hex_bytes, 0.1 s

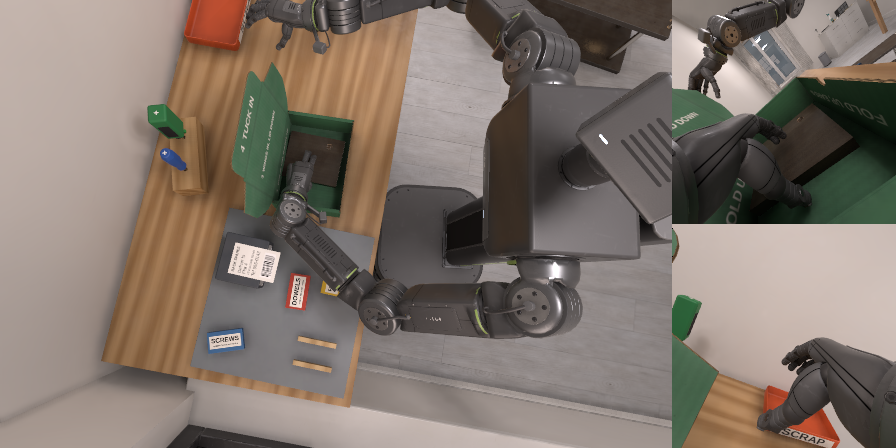R -150 841 553, -59 80 -10, -77 -52 36, 68, tips 13 -1 104, 18 80 106, 4 80 106, -11 80 102, -23 78 91. L -53 1016 270, 8 95 32, -15 32 -93, 72, tips 13 2 105, 20 -83 105, 5 -83 105, -8 -34 55, -18 -33 49. Base. Camera 1865, 2 99 13, 100 -2 0

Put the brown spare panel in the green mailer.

80080080080080080026D8008008008008008008008008008008008008008008007FC80A7FA7EA8087FB209800800800800800800800800800800800800800800800800800800
